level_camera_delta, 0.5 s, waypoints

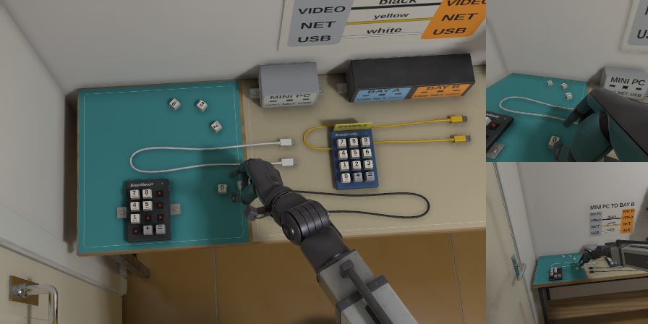R -10 1286 324, -61 80 -1, 0 1 100, 10, tips 15 27 122, 15 68 123, 7 36 87, -9 31 78, -18 32 70. Base. Camera 1340, 1 96 28, 100 -1 0

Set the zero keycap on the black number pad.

R504508503501501500499t500500500i500500500m500500500r500500499l500500500 B500500500
